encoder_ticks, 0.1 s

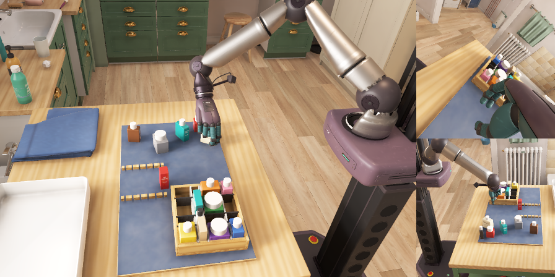R joints 53 61 37 80 0 68 -122, 497 -158 135, 0 2 -100, -11 99 2, 32, tips 14 23 124, 24 71 126, 6 71 126, -10 40 66, -22 40 59. Torso joints 810. Base. Camera 707 745 872, -17 -76 -63, -98 17 6
2657,2737,2474,2955,2042,2825,658,32,14,23,124,24,71,126,6,71,126,-10,40,66,-22,40,59,810,0,0,2048

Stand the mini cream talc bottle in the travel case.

2688,2772,2454,2856,2004,2928,583,32,15,23,124,24,71,125,6,71,126,-10,40,66,-22,40,59,810,0,0,2048
